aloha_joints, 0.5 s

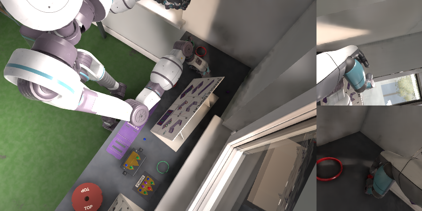R joints 47 -5 -75 78 -4 -89 85, 560 286 -1, 0 0 -100, 98 -20 0, 12, tips 24 35 133, 26 81 135, 9 54 93. L joints -22 12 42 136 116 -43 39, 377 366 432, 44 -83 34, -90 -42 13, 12, tips 24 -36 133, 26 -81 135, 9 -54 93. Torso joints 548. Camera 513 -391 1420, -9 26 -96, 96 29 -1
[-0.388, 0.218, 0.737, 2.373, 2.021, -0.755, 0.686, 0.10, 0.024, -0.036, 0.133, 0.026, -0.081, 0.135, 0.009, -0.054, 0.093, 0.818, -0.092, -1.312, 1.363, -0.078, -1.559, 1.485, 0.10, 0.024, 0.035, 0.133, 0.026, 0.081, 0.135, 0.009, 0.054, 0.093, 0.548]

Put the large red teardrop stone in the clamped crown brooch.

[-0.387, 0.218, 0.737, 2.373, 2.021, -0.755, 0.686, 0.10, 0.024, -0.035, 0.133, 0.026, -0.081, 0.135, 0.009, -0.054, 0.093, 0.838, -0.084, -1.335, 1.375, -0.050, -1.570, 1.502, 0.02, 0.024, 0.040, 0.133, 0.027, 0.073, 0.136, 0.009, 0.054, 0.093, 0.548]
